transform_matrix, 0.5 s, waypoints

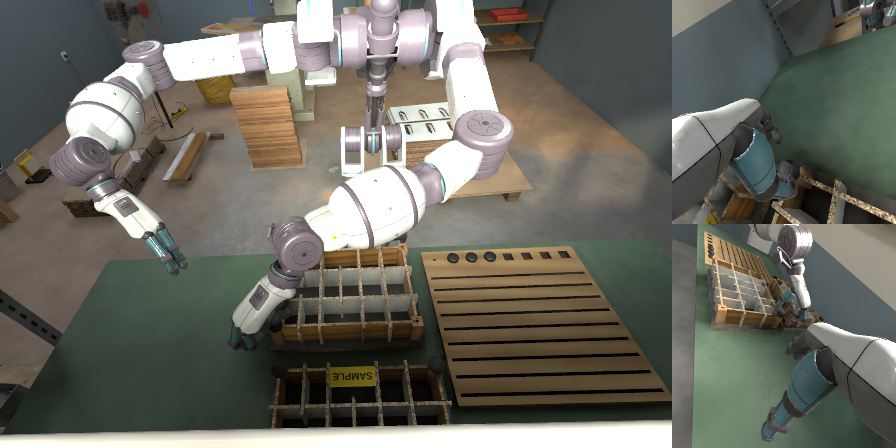R 622 -575 188, 0 -1 -100, 66 75 0, 119, tips 21 -14 152, 30 130 154, 6 130 155. L 801 -316 99, 0 0 -100, -70 71 0, 21, tips 24 -29 132, 25 -88 135, 8 -54 92. Base. Camera 1139 -123 772, -70 -4 -71, 1 100 -6
right matrix: -0.750 0.661 0.002 0.622 0.661 0.750 -0.005 -0.575 -0.005 -0.003 -1.000 0.188; gripper: 0.119; thumb: 0.021 -0.014 0.152; index: 0.030 0.130 0.154; middle: 0.006 0.130 0.155
left matrix: -0.711 -0.704 -0.002 0.801 -0.704 0.711 -0.002 -0.316 0.003 0.000 -1.000 0.099; gripper: 0.021; thumb: 0.024 -0.029 0.132; index: 0.025 -0.088 0.135; middle: 0.008 -0.054 0.092
base: 0.000 0.000 0.000

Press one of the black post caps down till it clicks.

right matrix: -0.742 0.670 -0.002 0.618 0.670 0.742 -0.007 -0.573 -0.003 -0.007 -1.000 0.184
left matrix: -0.708 -0.706 0.000 0.802 -0.706 0.708 -0.001 -0.316 0.001 0.000 -1.000 0.069; gripper: 0.024; thumb: 0.024 -0.026 0.135
